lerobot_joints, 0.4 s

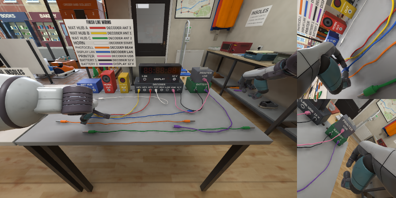R joints 150 83 -100 118 63 -72 33, 699 -500 147, 10 -26 -96, 99 0 10, 5, tips 24 40 133, 26 77 136, 9 54 93. L joints 146 62 -115 134 45 -95 71, 648 325 29, 2 49 -87, -99 -11 -9, 1, tips 23 -44 132, 27 -75 135, 9 -56 79. Torso joints 280. Base. Head 0 33. Camera 267 0 400, 84 0 -55, 0 -100 0
{"right_j1.pos": 149.6, "right_j2.pos": 83.2, "right_j3.pos": -100.0, "right_j4.pos": 117.5, "right_j5.pos": 63.0, "right_j6.pos": -72.3, "right_j7.pos": 32.6, "right_grip.pos": 4, "right_thumb_x.pos": 24.5, "right_thumb_y.pos": 39.8, "right_thumb_z.pos": 133.2, "right_index_x.pos": 26.2, "right_index_y.pos": 76.9, "right_index_z.pos": 135.7, "right_middle_x.pos": 8.9, "right_middle_y.pos": 54.1, "right_middle_z.pos": 92.5, "left_j1.pos": 146.3, "left_j2.pos": 61.6, "left_j3.pos": -115.1, "left_j4.pos": 133.9, "left_j5.pos": 44.8, "left_j6.pos": -95.0, "left_j7.pos": 70.8, "left_grip.pos": 1, "left_thumb_x.pos": 23.4, "left_thumb_y.pos": -44.1, "left_thumb_z.pos": 132.1, "left_index_x.pos": 26.5, "left_index_y.pos": -75.3, "left_index_z.pos": 135.1, "left_middle_x.pos": 8.9, "left_middle_y.pos": -55.6, "left_middle_z.pos": 78.5, "t1.pos": 280.5, "forward.pos": 0.0, "left.pos": 0.0, "turn_left.pos": 0.0, "pan.pos": 0.0, "tilt.pos": 33.1}

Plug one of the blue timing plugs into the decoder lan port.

{"right_j1.pos": 148.4, "right_j2.pos": 83.3, "right_j3.pos": -98.2, "right_j4.pos": 117.5, "right_j5.pos": 63.2, "right_j6.pos": -72.8, "right_j7.pos": 32.3, "right_grip.pos": 4, "right_thumb_x.pos": 24.4, "right_thumb_y.pos": 39.9, "right_thumb_z.pos": 133.2, "right_index_x.pos": 26.4, "right_index_y.pos": 77.2, "right_index_z.pos": 135.6, "right_middle_x.pos": 8.9, "right_middle_y.pos": 54.4, "right_middle_z.pos": 92.4, "left_j1.pos": 149.8, "left_j2.pos": 72.4, "left_j3.pos": -115.3, "left_j4.pos": 133.8, "left_j5.pos": 43.7, "left_j6.pos": -90.6, "left_j7.pos": 60.3, "left_grip.pos": 0, "left_thumb_x.pos": 25.5, "left_thumb_y.pos": -56.1, "left_thumb_z.pos": 126.8, "left_index_x.pos": 28.5, "left_index_y.pos": -62.6, "left_index_z.pos": 128.7, "left_middle_x.pos": 8.9, "left_middle_y.pos": -55.7, "left_middle_z.pos": 78.4, "t1.pos": 276.5, "forward.pos": 0.0, "left.pos": -0.1, "turn_left.pos": 0.0, "pan.pos": 0.0, "tilt.pos": 33.1}
